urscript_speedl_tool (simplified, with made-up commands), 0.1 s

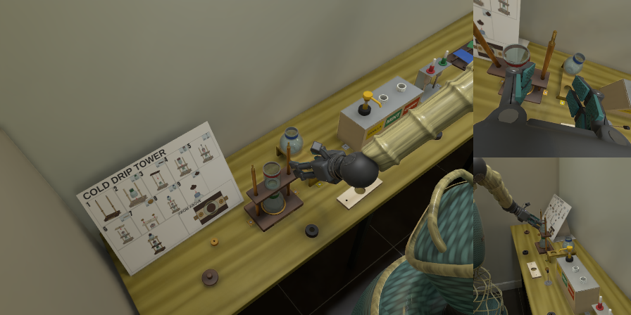R 116 882 685, -44 64 64, 82 -1 57, 70. Camera 1885, -8 77 63, 99 10 0

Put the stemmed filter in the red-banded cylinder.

speedl(in_tool([0.022, 0.221, 0.022, 0.00, 0.00, 0.00]), a=5)
rq_move(96)
